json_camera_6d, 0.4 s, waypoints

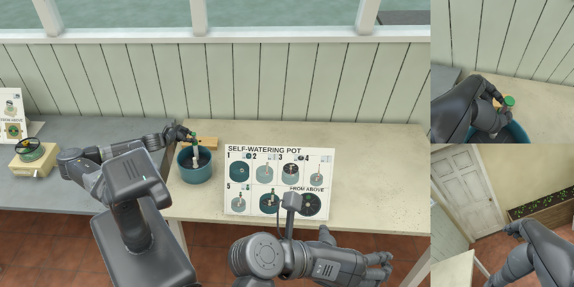R 259 188 620, 56 -5 83, 79 33 -52, 96, tips 15 -12 123, 21 106 124, 4 106 125, -13 107 122, -28 104 102. L -100 -25 1485, 81 32 49, 14 71 -69, 6, tips 18 -32 124, 15 -63 125, 7 -45 63, -10 -43 56, -22 -42 51. Base. Camera 1173, -6 -72 -69
{"right": {"position": [0.259, 0.188, 0.620], "rotation": [0.246, -0.942, -0.229, 0.789, 0.332, -0.517], "gripper": 0.096, "thumb": [0.015, -0.012, 0.123], "index": [0.021, 0.106, 0.124], "middle": [0.004, 0.106, 0.125], "ring": [-0.013, 0.107, 0.122], "little": [-0.028, 0.104, 0.102]}, "left": {"position": [-0.100, -0.025, 1.485], "rotation": [0.564, -0.629, -0.534, 0.136, 0.710, -0.691], "gripper": 0.006, "thumb": [0.018, -0.032, 0.124], "index": [0.015, -0.063, 0.125], "middle": [0.007, -0.045, 0.063], "ring": [-0.010, -0.043, 0.056], "little": [-0.022, -0.042, 0.051]}, "base": [0.000, 0.000, 0.000]}

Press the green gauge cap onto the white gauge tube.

{"right": {"position": [0.259, 0.187, 0.621], "rotation": [0.246, -0.942, -0.229, 0.789, 0.332, -0.516], "gripper": 0.096, "thumb": [0.015, -0.012, 0.123], "index": [0.021, 0.106, 0.124], "middle": [0.004, 0.106, 0.125], "ring": [-0.013, 0.107, 0.122], "little": [-0.028, 0.104, 0.102]}, "left": {"position": [-0.102, -0.023, 1.488], "rotation": [0.570, -0.631, -0.526, 0.137, 0.704, -0.697], "gripper": 0.007, "thumb": [0.018, -0.031, 0.124], "index": [0.015, -0.064, 0.125], "middle": [0.007, -0.045, 0.063], "ring": [-0.010, -0.043, 0.056], "little": [-0.022, -0.042, 0.052]}, "base": [0.000, 0.000, 0.000]}
